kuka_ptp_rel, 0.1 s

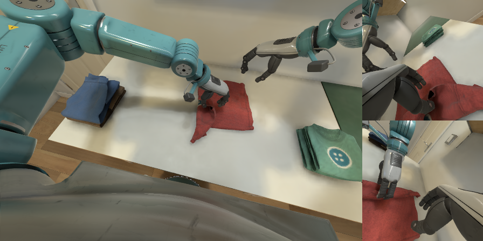R joints 145 36 -147 101 -29 21 140, 570 -160 152, 5 7 -100, 57 82 8, 41, tips 15 19 124, 21 75 125, 4 75 125. L joints 107 21 -106 104 79 -37 17, 478 -49 63, 1 -3 -100, -31 95 -4, 44, tips 15 -17 125, 21 -76 125, 4 -76 126. Torso joints 200. Base. Head 12 62. Camera 178 13 453, 46 10 -88, 21 -98 0

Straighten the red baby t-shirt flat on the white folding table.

R: GRIP(40.8)
L: PTP_REL {A1 -0.52, A2 -0.09, A3 -0.19, A4 -0.06, A5 -0.82, A6 0.22, A7 0.37}
